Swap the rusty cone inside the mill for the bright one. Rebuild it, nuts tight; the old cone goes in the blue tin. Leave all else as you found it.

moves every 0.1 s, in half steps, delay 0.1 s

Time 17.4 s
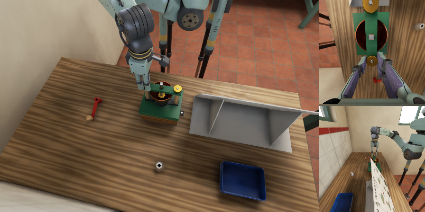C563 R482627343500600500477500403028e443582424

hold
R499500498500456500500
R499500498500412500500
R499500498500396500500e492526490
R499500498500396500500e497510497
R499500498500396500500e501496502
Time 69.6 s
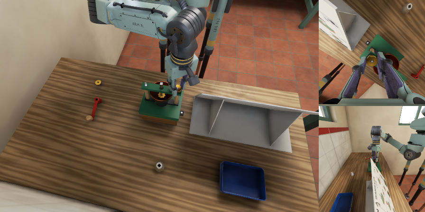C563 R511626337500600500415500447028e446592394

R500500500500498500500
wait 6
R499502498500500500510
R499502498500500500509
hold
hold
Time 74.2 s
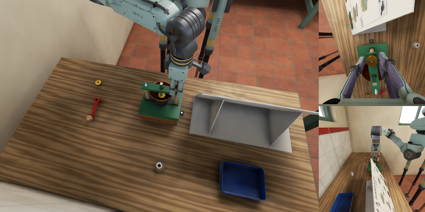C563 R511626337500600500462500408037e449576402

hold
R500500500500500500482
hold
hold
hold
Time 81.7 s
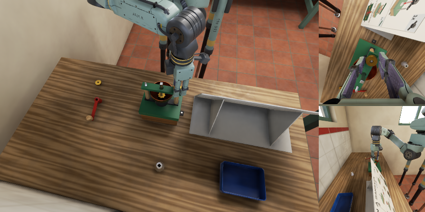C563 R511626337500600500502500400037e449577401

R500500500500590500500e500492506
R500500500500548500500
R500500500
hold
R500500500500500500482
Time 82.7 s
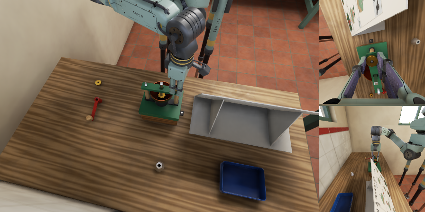C563 R511626337500600501461501408028e449576402

hold
hold
R500500500500482500500
R500500500500440500500
R500500500500408500500
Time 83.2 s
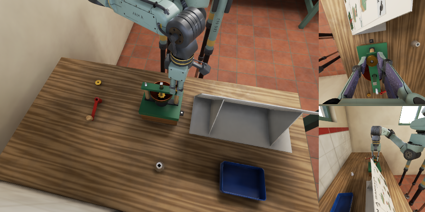C563 R511626337500600501481501402028e448579400

R499500498499396498500
R499500498499394498500e495526487
R499500498500394500500e498506496
R499500498498392501500e500500500
R499500498500392500500e499498503
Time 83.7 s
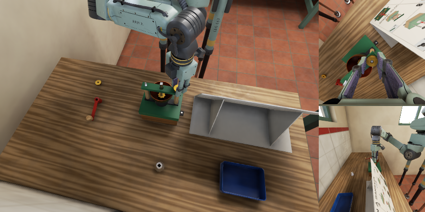C563 R511626337500600501573501432028e446586396

R501500497500394500500e499502498
R501500497499392498500e501498502
R501500497499394498500e500502500
R501500497500396500500e499502498
R501500497500392500500e500498500
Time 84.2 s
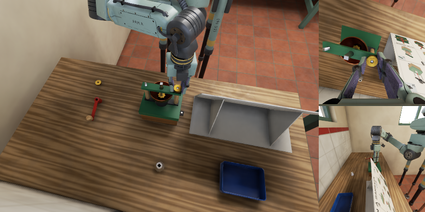C563 R511626337499600501597501525028e446587396

R502500499499392498500e498504501
R502500499499394498500e499500503
R502500499499394498500e500502500
R502500499500392500500e498502501
R502500499500394500500e499498503
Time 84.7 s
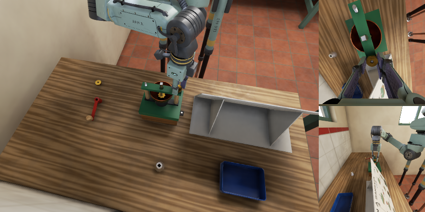C563 R511626337499600500530500595028e446587396

R502500499500392500500e499504498
R502500499500394500500e501496502
R502500499500394500500e500490506
R502500499500392500500e499498503
R502500499500392500500e501498502
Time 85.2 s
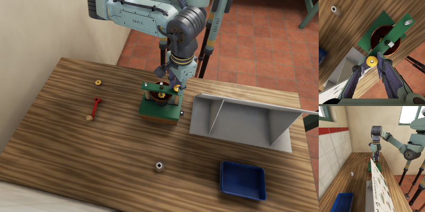C563 R511626337500600499434500575028e446587396

R500498500500394500500e500502500
R500498500500392500500e500500500
R500498500500394500500e500498500
R500498500500392500500e500504496
R500500500500394500500e498528484
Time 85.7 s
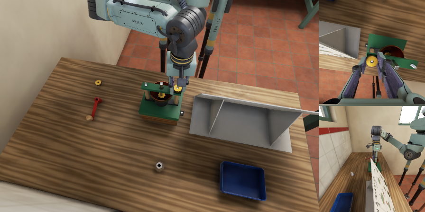C563 R511626337500600500401500484028e446587396

R500500500500410500500e498534479
R500500500500452500500
hold
R500500500500498500500
hold
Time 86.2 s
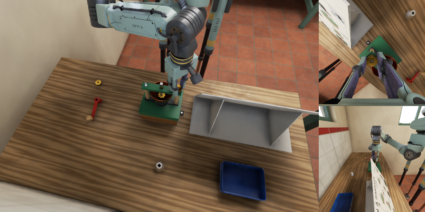C563 R511626337500600500416500445028e445592393

R500500500500500500510
R500500500500500500509
hold
hold
R500500500500518500500
R500500500500558500500e502472516
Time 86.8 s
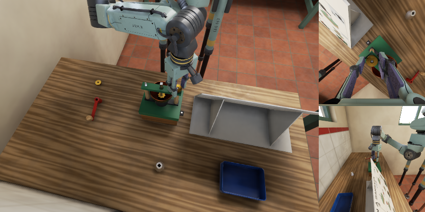C563 R511626337501600500416500447037e445592394

R500500500500592500500e506452526
R500498500500606500500e510446528
R500498500500608500500e512444530
R498500501500608500500e508464520
R500500500499604498500e505482511
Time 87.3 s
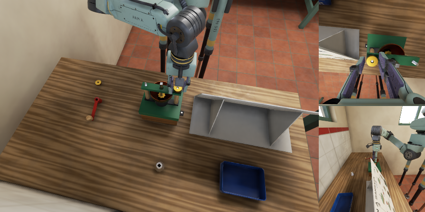C563 R511626337500600500405500532037e448579400

R500500500499606498500e502496504
R500500500500608500500e498506496
R500500500500606500500e501500497
R500500500500608500500e501500497
R500500500500606500500e503494501
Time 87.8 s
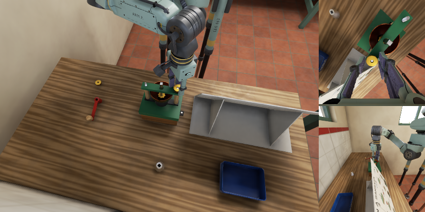C563 R511626337500600499477501597037e448578401

R500500500500604500500e503496501
R500500500500606500500e498506496
R500500500500606500500e499500498
R500500500500608500500e502496499
R500500500500606500500e498508496
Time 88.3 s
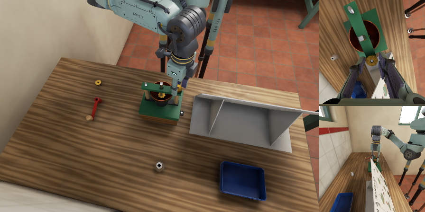C563 R511626337499600500571501570037e448578401

R500500500500604500500e499502498
R499500498500606500500e501496502
R500500500500606500500e501498502
R500500500499606498500e500502500
R500500500500608500500e497502499
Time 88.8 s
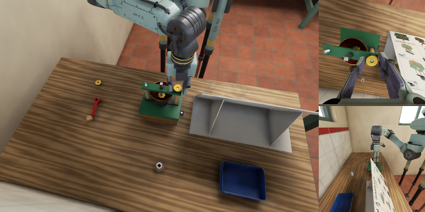C563 R511626337499600500598501478037e448578401

R500500500500608500500e499502498
R500500500500606500500e502494504
R500500500500606500500e499498503
R500500500500606500500e497506499
R500500500499606498500e502498504
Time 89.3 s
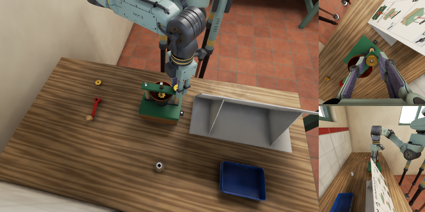C563 R511626337500600500532501405037e448578400

R500500500500606500500
R501500502500590500500e507476512
R500500500500548500500
R499500498500512500500
R500500500500502500500
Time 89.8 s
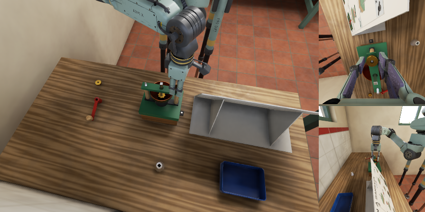C563 R511626337500600500461500408037e449574402

R501500502500500500482
R500500500
hold
hold
hold
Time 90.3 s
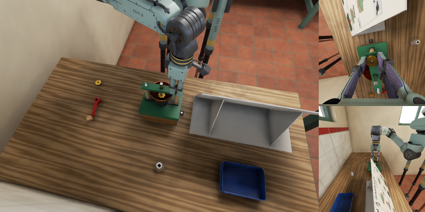C563 R511626337500600501461501408029e449574402

hold
hold
hold
R500500500500484500500
R500500500500444500500
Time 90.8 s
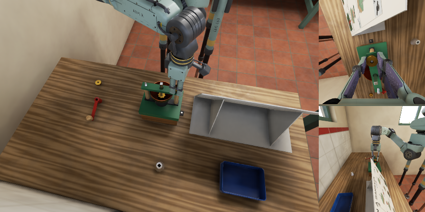C563 R511626337500600501463501407028e449575402

R500500500500412500500
R500500500500400500500
R499500498499400498500e490548476
R499500498499400498500e497518493
R499500498500398500500e498508496
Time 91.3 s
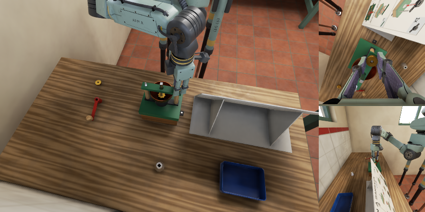C563 R511626337500600501545501411028e446586396

R499500498500400500500e500500500
R499500498500400500500e500494504
R499500498500400500500e500500500
R499500498500400500500e501496502
R501500497499398498500e500500500
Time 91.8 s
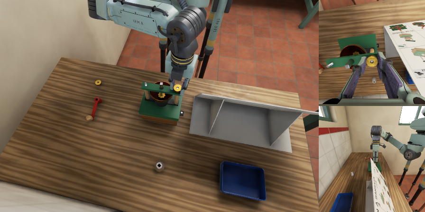C563 R511626337499600501599501484028e446586396

R501500497499398498500e501496502
R501500497500398500500e498506496
R501500497499398498500e499506498
R501500497499398498500e501498502
R502500499500400500500e499502498
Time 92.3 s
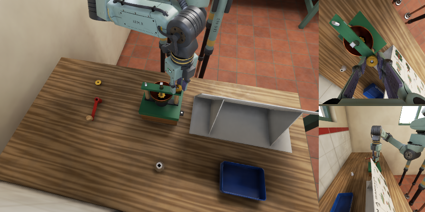C563 R511626337499600500569500573028e446586396

R502500499500398500500e499498503
R502500499499400498500e501498502
R502500499499400498500e501498502
R502500499500398500500e501496502
R502500499500400500500e500500500
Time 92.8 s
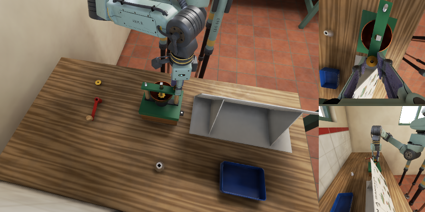C563 R511626337500600500479500598028e446586396

R502498499499400498500e501498502
R502498499500400500500e498508496
R500498500500400500500e499504498
R500498500500398500500e499502498
R501498502500414500500e502488506
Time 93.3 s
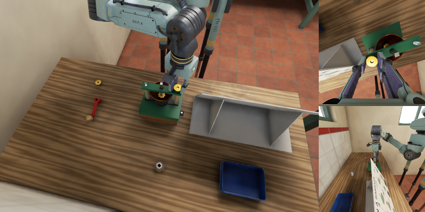C563 R511625337500600500408500539028e446587396

R501498502500454500500
R500498500
hold
hold
Re502488506
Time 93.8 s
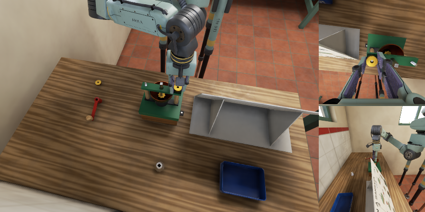C563 R511625337500600500401500510028e446586397

Re504472516
Re508462520
Re511460521
R500490500e510466518
R500476500e508478510
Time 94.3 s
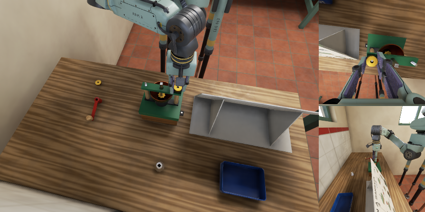C563 R511624337500600500401500510028e448577401

R500462500e509482505
R498456501500502500500e508482503
R487462510500512500500e501484519
R467474525500526500500e495488545
R447484539500536500500e488496570
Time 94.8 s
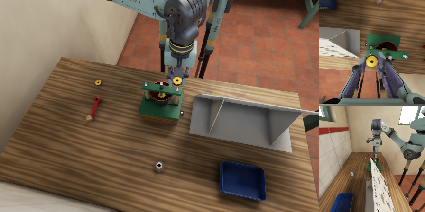C563 R507615339500600499402500520028e449573407

R433490547502536499500e480512578
R425498553502536499500e477528581
R418504558500536500500e482530592
R413510562501538502500e491526599
R416514563503538501500e498526598
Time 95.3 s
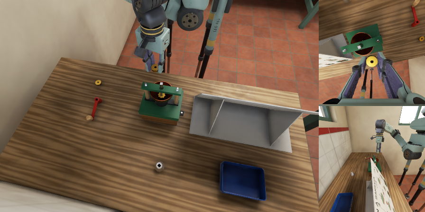C563 R484615356501600499417501556028e445579432

R413520562503536501500e503530596
R412526560501536502500e508532592
R413534562500538500500e507548584
R415540561500536500500
R420548557503536501500
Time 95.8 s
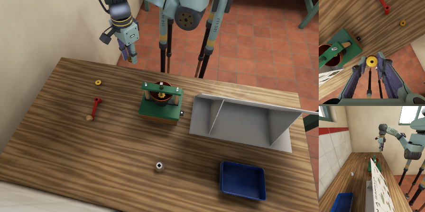C563 R463623372501600498439502579028e446591456

R424556556503536501500e521538567
R428566552501536502500e523542566
R435572547501536502500e521544556
R441582540501536502500e520546548
R449590534501536502500e516554539
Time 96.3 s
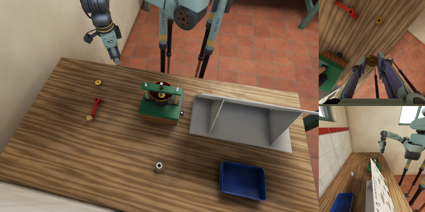C563 R444642385501600499469501595028e452604473

R461596527501536502500e508590525
R474598520499534503500e507626506
R483592511501530502500e508634494
R491574504501524502500e511598491
R496556500501516502500e511574489
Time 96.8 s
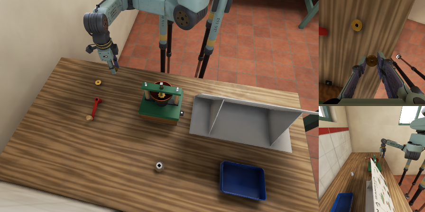C563 R437666391500600499499501600028e455632475

R499534498500508500500e508548492
R501518497e504526494
hold
hold
R500500500
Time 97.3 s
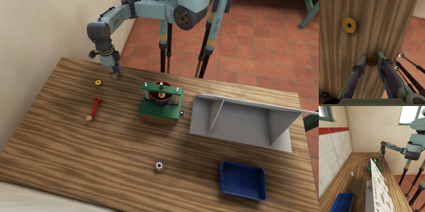C563 R437671390500600499503501600028e456640474

R500504500
R501508502
R501510502
R500508500503500501500
hold
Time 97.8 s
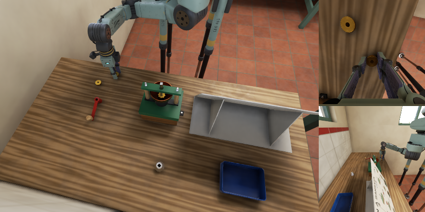C563 R437673391500600500503500600028e457640474

R500502500500500500517
hold
hold
hold
hold
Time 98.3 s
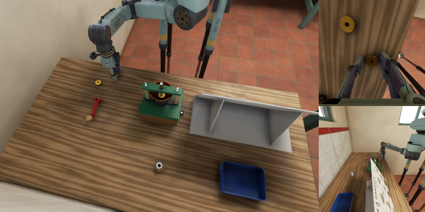C563 R437673391500600500503500600045e457641474

hold
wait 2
R500484500
R501466497e488458503
R508438492500502500500e480406510
R518418486500504500500e481372506
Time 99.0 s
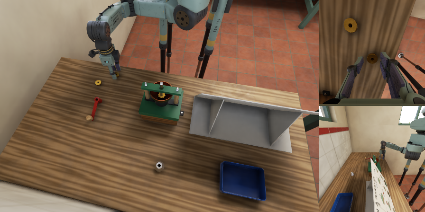C563 R437666390500600500503500600045e454630475

R534410473500506500500e482356494
R546414459500506500500e487360479
R555418451499506498500e486390462
R561424449499504498500e484426450
R565428447499504498500e481444445
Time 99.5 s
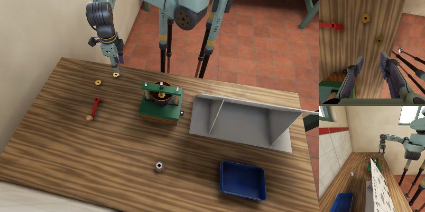C563 R450643379499600500508500600045e450598468

R564434445499506498500e483448438
R567438442499506498500e485446433
R572440438499504498500e488442425
R572446440499504498500e491450421
R573450437499504498500e490462413
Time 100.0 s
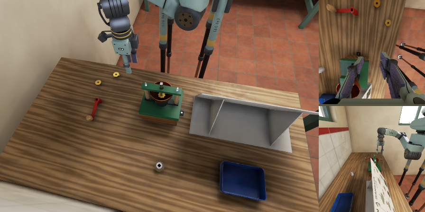C563 R469626363499600500513500599045e446582448

R575456436500504500500e494466407
R578462433500506500500e492482397
R580474432499506498500e498484397
R575490436499506498500e510474409
R561518449e506492426
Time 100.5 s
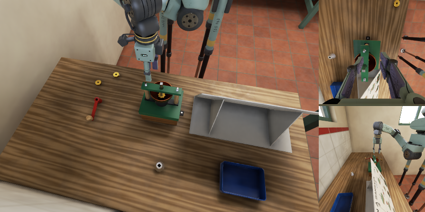C563 R490617345499600501519499598045e446575421

R542542465497504499500e497516447
R522552480
R506546493499502498500
R500536500
R498524501
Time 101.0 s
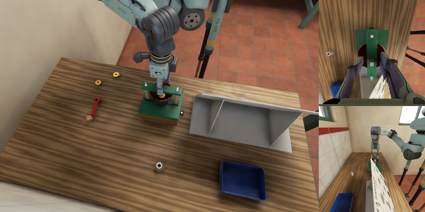C563 R496629340500600501521499598045e445579413

hold
R501502502
hold
R500500500500500500476
hold
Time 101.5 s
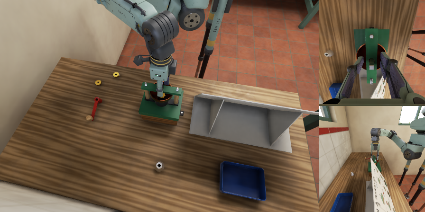C563 R496630340500600500521500598043e445580413

hold
hold
hold
hold
hold
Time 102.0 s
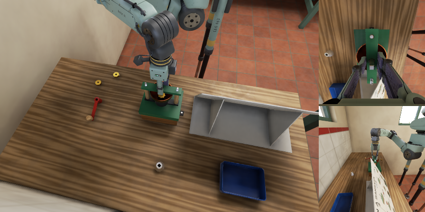C563 R496630340500600500521500598028e445580413

hold
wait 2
R500486500
R500470500
R500452500e512474502
R500440500
